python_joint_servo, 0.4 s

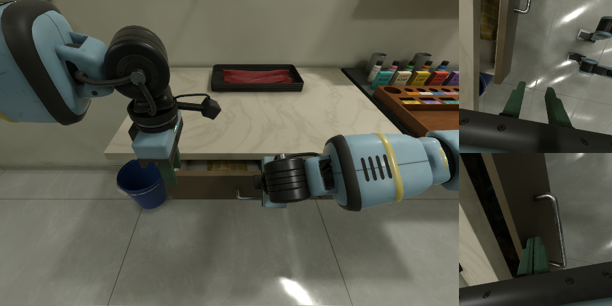R joints 125 29 -110 114 46 -74 8, 555 -100 757, 57 -1 -82, -82 0 -57, 0. L joints 142 31 -99 107 -75 86 -16, 479 111 899, 0 0 -100, -100 0 0, 34. Torso joints 297. Base. Head 0 45. Camera 228 0 1200, 71 0 -71, 0 -100 0
right.servo_j([2.181, 0.499, -1.920, 1.989, 0.800, -1.284, 0.138])
right.gripper.move(0.000)
left.servo_j([2.480, 0.544, -1.727, 1.870, -1.308, 1.504, -0.274])
left.gripper.move(0.034)
torso.move(0.297)
base.move(0.000, 0.000, 0.000)
head.move(0.000, 0.784)

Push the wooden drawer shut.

right.servo_j([2.163, 0.486, -1.926, 1.934, 0.716, -1.264, 0.147])
right.gripper.move(0.005)
